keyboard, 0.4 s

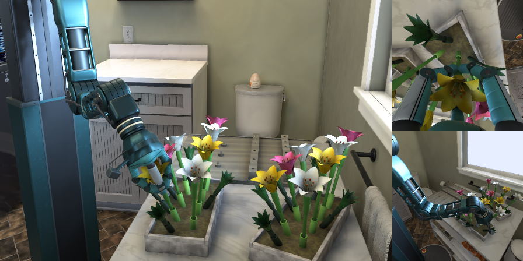R -86 444 904, 32 92 20, -37 -8 93, 6, tips 0 -9 151, 10 5 150, -13 7 151. Base. Camera 585, 0 32 95, 100 0 0

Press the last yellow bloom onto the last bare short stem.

> a3 r8 s3 z4 thumb 0 -32 21 index 34 19 30 middle -37 21 32 B 0 0 0.1
